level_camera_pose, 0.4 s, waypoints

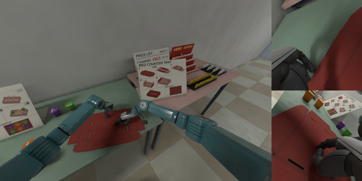R -78 594 348, -18 98 -1, -98 -18 -2, 0, tips 33 78 94, 30 115 119, 5 40 64. L -203 587 430, -2 99 -14, -16 -14 -98, 27, tips 16 -17 106, 16 -76 107, 6 -44 74. Base. Camera 1388, 0 64 77, 100 0 0
R481648337482598499402482498000t500500500i500500500m500500500 L449647357498599486484486402027t500500500i500500500m500500500 B500500500

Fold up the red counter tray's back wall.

R482654339491600500400491499000t501501500i494471507 L450647353498599485484485402017t499502500i500499500m500500499 B500501501
